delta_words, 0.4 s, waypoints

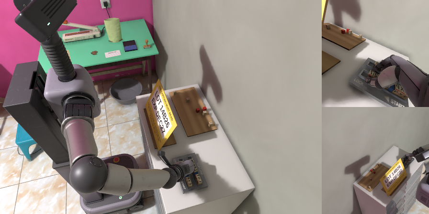R 79 858 402, -11 86 50, 97 -1 24, 12, tips 13 22 104, 13 57 105, 5 36 58, -8 34 52. Base. Camera 899, -1 76 65, 100 2 0

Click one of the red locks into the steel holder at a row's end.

R left 9 up 152 away 44 tipnear 1 close 1t499499500i500500500m500500504r500500503 B500500500
